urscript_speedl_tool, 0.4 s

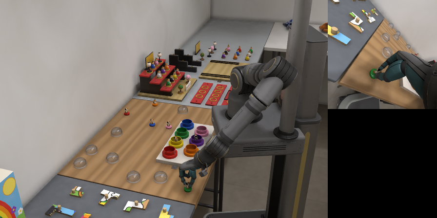R 57 905 1131, 0 100 0, -83 0 55, 3, tips 13 28 105, 13 51 106, 6 37 59. Base. Camera 936, -2 46 89, 100 3 0

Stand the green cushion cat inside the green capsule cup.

speedl(in_tool([0.002, 0.000, -0.018, 0.00, 0.00, 0.02]), a=5)
rq_move(255)
set_thumb([0.000, 0.000, 0.000])
set_index([0.000, 0.000, 0.000])
set_middle([0.000, 0.000, 0.000])
set_base([0.000, 0.000, 0.000])
